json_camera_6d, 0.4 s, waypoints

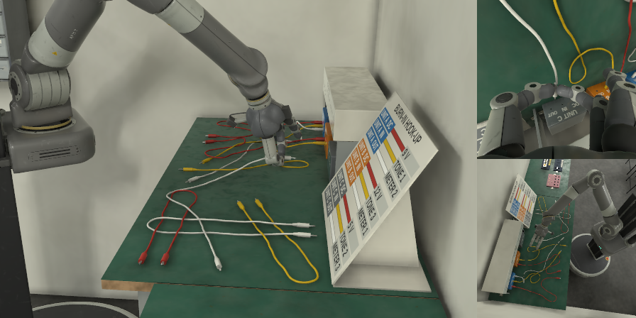R 113 -8 1464, 34 74 58, 20 -66 72, 2, tips 0 -15 159, 30 94 177, 0 10 161, -30 94 177. Base. Camera 560, 0 -94 -35
{"arm": {"position": [0.113, -0.008, 1.464], "rotation": [-0.919, 0.126, 0.374, 0.203, -0.662, 0.721], "gripper": 0.002, "thumb": [0.000, -0.015, 0.159], "index": [0.030, 0.094, 0.177], "middle": [0.000, 0.010, 0.161], "ring": [-0.030, 0.094, 0.177]}, "base": [0.000, 0.000, 0.000]}

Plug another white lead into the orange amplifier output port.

{"arm": {"position": [0.124, -0.048, 1.562], "rotation": [-0.936, 0.140, 0.323, 0.136, -0.702, 0.699], "gripper": 0.000, "thumb": [0.000, -0.006, 0.152], "index": [0.030, 0.094, 0.177], "middle": [0.000, -0.006, 0.150], "ring": [-0.030, 0.094, 0.177]}, "base": [0.000, 0.000, 0.000]}
